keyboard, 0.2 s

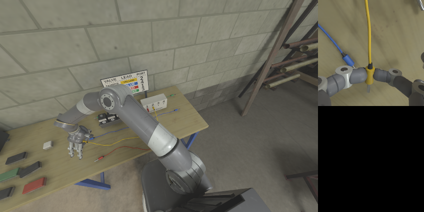R -542 765 314, -13 99 -2, -18 -5 -98, 8, tips 0 -18 156, 30 99 175, 0 13 159, -30 99 175. Base. Camera 834, 0 75 66, 100 0 0

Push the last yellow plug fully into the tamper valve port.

> d21 r3 w15 e8 x8
